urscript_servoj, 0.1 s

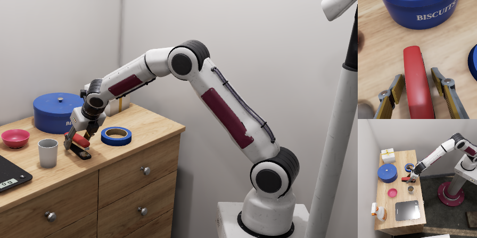R joints 30 42 85 -31 28 -129, 603 -415 30, 28 -44 -86, -84 -54 0, 58. Camera 464 1302 921, -11 -90 -41, -99 8 9
servoj([0.5269, 0.7396, 1.4832, -0.5332, 0.4823, -2.2497])
rq_move(152)

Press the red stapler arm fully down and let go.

servoj([0.5229, 0.6802, 1.4711, -0.4743, 0.5463, -2.3147])
